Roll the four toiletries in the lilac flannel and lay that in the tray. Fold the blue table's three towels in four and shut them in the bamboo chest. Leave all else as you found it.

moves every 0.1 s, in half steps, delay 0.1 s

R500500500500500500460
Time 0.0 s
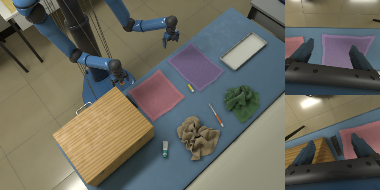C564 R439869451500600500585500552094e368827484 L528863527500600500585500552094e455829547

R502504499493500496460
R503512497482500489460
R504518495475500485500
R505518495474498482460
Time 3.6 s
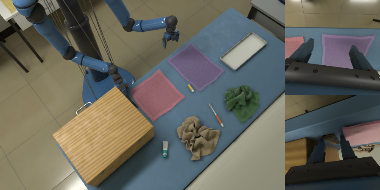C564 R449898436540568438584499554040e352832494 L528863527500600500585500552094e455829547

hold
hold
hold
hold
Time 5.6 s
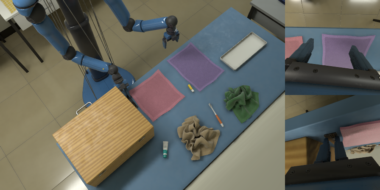C564 R448898436539568438584500554012e352832494 L528863527500600500585500552094e455829547

R498502499500500500497
hold
R500502500500500500497
hold
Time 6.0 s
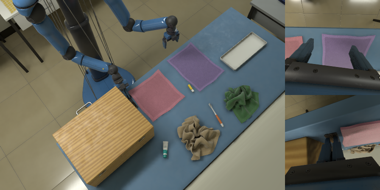C564 R448898436540568438584500554002e352832494 L528863527500600500585500552094e455829547

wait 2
R498504499
R496504501501500502500
R494504500
R494504498
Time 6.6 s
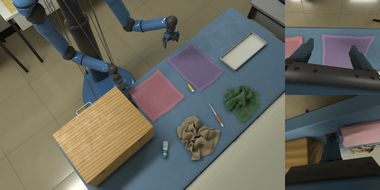C564 R448898436539568438584500554001e352832494 L528863527500600500585500552094e455829547

R494504498
R494504500
R492504500
hold
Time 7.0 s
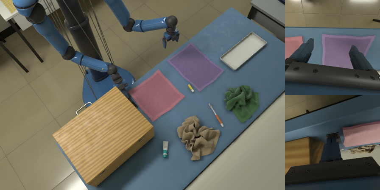C564 R447898436539568438584501554001e351833494 L528863527500600500585500552094e455829547

R496500499
R498496499500500500535
hold
R502496501
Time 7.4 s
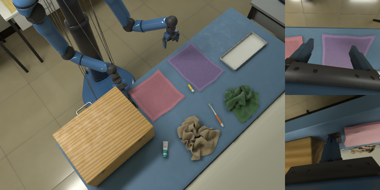C564 R446897436539568438584501554001e350833494 L528863527500600500585500552094e455830547

R502498501
hold
hold
hold
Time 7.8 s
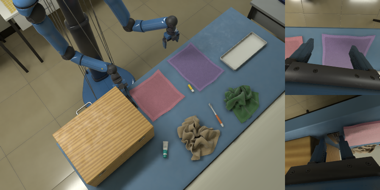C564 R447897436539568438584501554036e350833494 L528863527500600500585500552094e455829547

hold
R486498521
R473498538
R479500530
hold
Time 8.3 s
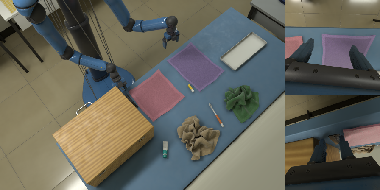C564 R444897441539568438584501554036e346834496 L529863527500600500585500552094e455829547

R499500502
hold
hold
R500502500
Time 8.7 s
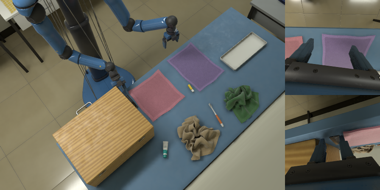C564 R443897442539568438584501554036e345834496 L528863527500600500585500552094e455829547

R500504500
R500506500
R500506500
R500506500
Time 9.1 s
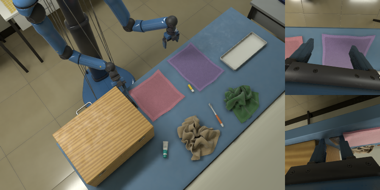C564 R443898442539568438584500554036e346834496 L528863527500600500585500552094e455829547

R500500500
hold
hold
hold
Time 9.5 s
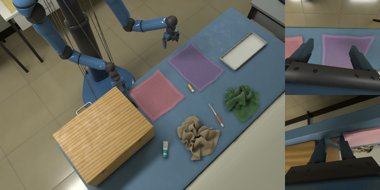C564 R443898442539568438584500554036e346834496 L528863527500600500585500552094e455829547

hold
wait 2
R496500499
R491500495
R489500495502500501500
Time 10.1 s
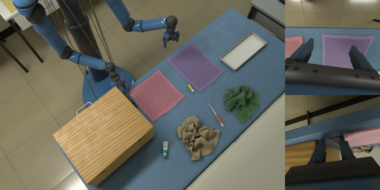C564 R443898442539568438584500554036e346834496 L528863527500600500585500552094e455829547

R493498496
R497502497
hold
R500502500
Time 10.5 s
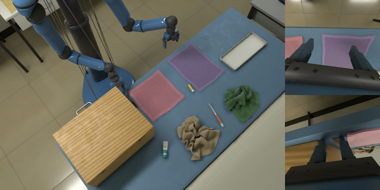C564 R441898441539569439584500554036e344834496 L528863527500600500585500552094e455829547

R500504500
R500506500
hold
R500508500
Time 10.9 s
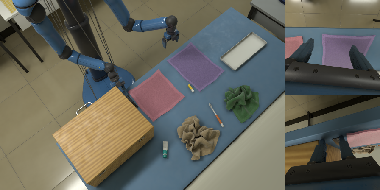C564 R441898441539568438584500554036e345834496 L528863527500600500585500552094e455829547

R500510500
R500500500
hold
R502500499500500500500
hold
